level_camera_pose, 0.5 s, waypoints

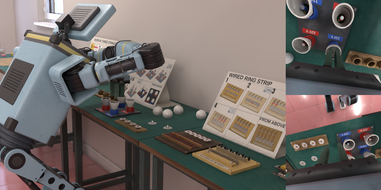R -138 472 1947, -1 100 0, -55 -1 84, 28. L -114 527 2151, 0 100 0, -54 0 84, 8. Base. Camera 603, 0 24 97, 100 -1 0
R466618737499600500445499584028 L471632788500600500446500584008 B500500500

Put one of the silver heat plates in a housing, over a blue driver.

L471632788500600500446500584023
